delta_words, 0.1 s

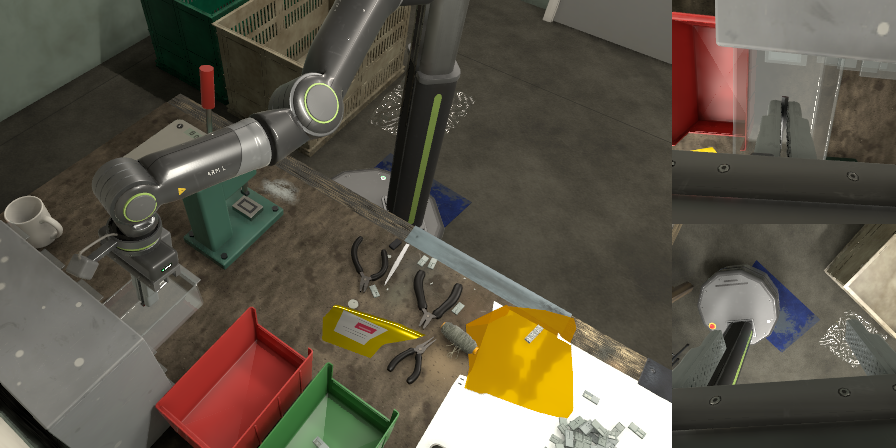R -190 555 1457, 0 100 0, -14 0 99, 110. L -270 712 411, -10 99 -14, -81 0 59, 5. Camera 1004, 2 79 61, 100 -2 0

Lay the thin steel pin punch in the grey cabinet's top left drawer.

R right 0 L down 28 tipaway 0 close 5
